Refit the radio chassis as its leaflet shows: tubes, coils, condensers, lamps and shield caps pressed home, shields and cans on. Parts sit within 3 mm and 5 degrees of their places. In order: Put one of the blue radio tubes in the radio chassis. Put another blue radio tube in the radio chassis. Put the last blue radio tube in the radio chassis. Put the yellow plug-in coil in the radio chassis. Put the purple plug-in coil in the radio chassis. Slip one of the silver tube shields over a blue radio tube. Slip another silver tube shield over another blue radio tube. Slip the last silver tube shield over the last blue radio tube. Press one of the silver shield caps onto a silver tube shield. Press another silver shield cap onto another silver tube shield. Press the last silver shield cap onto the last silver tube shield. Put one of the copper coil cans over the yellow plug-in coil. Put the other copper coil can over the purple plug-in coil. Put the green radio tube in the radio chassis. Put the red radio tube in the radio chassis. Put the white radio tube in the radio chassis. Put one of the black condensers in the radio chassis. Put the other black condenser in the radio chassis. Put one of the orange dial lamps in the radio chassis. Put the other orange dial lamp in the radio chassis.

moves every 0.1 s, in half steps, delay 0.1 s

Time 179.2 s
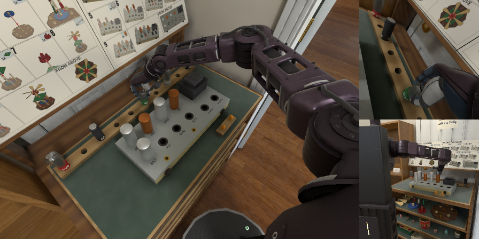C556 R463637372500600499402500518021t512520604i521552606m505554605r492534554l482533549e546570347

Ri496481492m499484492l500500498
Rr500500498
Rr500500498l500500498
R503502490m501485493r500500498
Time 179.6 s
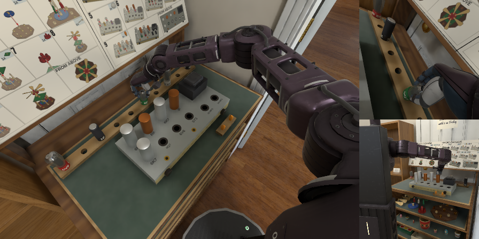C556 R463637372500600499402500518020t512520605i517552606m503553605r492534551l482533547e546570347

Rt504534485i500480492r500500498l501501498
hold
R504500489t503534485i498481492r500501498l500500498
R504486489
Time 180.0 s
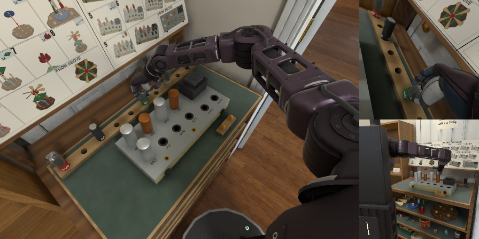C556 R463637372500600499402500518018t513521604i524549605m503554605r492534549l483534544e546570347

R502468488501498498500t503533486i494485494m501483492l500501499
R504444480501494498500
R508428468500490500500i495484493r499501499l500501499
R514418453500484500500
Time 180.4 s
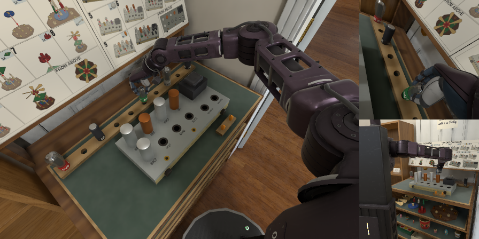C556 R464627370500600500401500514018t512521604i523550605m504554605r492535548l482535543e549566348

R518414442500478500500
R522414430498474499500
R525422425498474499500
R526428419499472497500
